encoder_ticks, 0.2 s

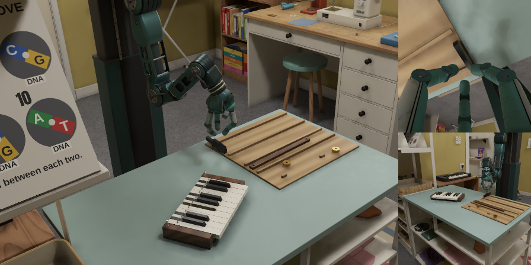R joints -9 2 130 15 -101 167, 369 80 84, -14 0 -99, -84 -52 12, 24, tips 0 -20 152, 18 10 152, -18 10 152. Torso joints 656. Base. Camera 1498 -778 836, -73 50 -47, 59 80 -6
1941,2070,3524,2222,896,3943,24,0,-20,152,18,10,152,-18,10,152,656,0,0,2048

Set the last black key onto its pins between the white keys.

1941,2081,3538,2224,873,3950,24,0,-21,153,18,10,152,-17,10,152,636,0,0,2048
